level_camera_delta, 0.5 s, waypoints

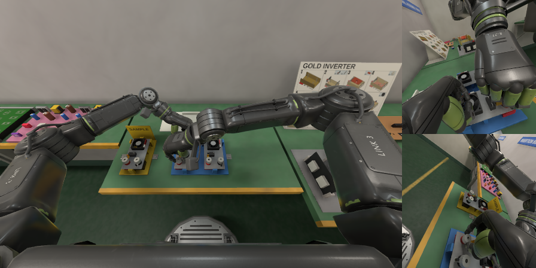R -83 431 240, -1 100 0, -97 -1 25, 3, tips 5 34 123, 19 58 125, 7 45 63, -10 43 56, -22 41 51. L -58 445 323, 14 90 -40, -99 13 -6, 0, tips 17 -39 106, 19 -56 108, 6 -44 74, -10 -40 66, -21 -39 60. Base. Head 0 50. Camera 486, 0 77 64, 100 0 0

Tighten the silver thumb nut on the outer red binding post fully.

R501499502501498499497t519518495i501485494m500500500r500500500l500500500 L500506500500500500501t497504504i500500500m500500500r500500500l500500500 B500500500
